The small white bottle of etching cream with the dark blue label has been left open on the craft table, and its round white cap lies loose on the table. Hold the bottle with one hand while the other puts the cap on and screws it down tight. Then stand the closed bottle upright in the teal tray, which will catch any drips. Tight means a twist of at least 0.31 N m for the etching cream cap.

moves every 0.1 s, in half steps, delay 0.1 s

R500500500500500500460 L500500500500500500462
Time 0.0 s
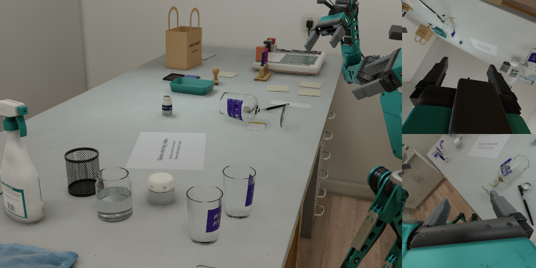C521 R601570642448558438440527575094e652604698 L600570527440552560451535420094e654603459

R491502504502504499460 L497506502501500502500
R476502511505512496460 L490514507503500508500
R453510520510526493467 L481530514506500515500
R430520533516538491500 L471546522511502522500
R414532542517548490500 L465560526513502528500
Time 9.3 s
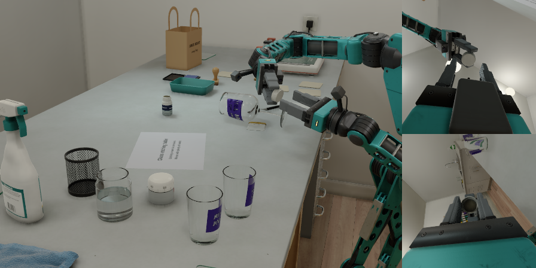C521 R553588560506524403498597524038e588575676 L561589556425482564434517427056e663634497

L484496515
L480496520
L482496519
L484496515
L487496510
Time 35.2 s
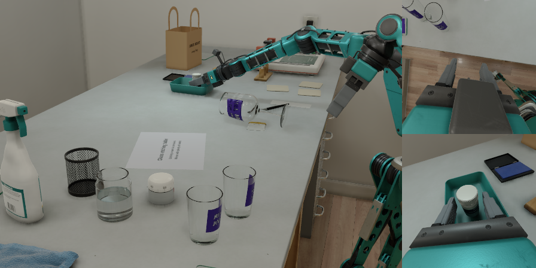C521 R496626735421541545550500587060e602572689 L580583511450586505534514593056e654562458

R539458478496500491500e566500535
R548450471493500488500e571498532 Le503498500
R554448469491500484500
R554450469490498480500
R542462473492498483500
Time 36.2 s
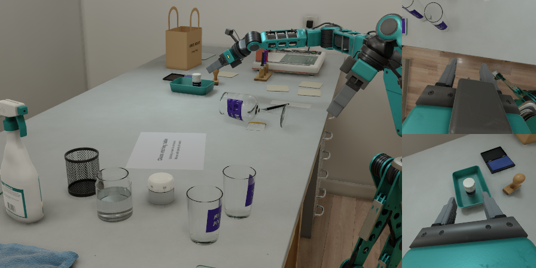C521 R514609725430559540549500587060e627571699 L580583511450586505534514593056e654562458

hold
hold
hold
hold
hold
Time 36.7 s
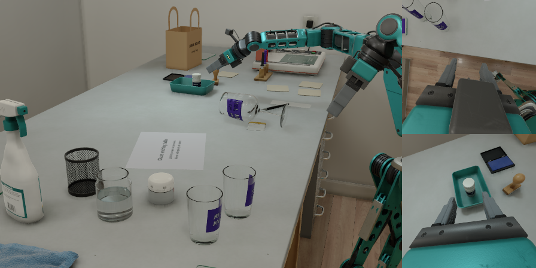C521 R514609725430559540550499587060e626571699 L580583511450586505534514593056e654562458

done
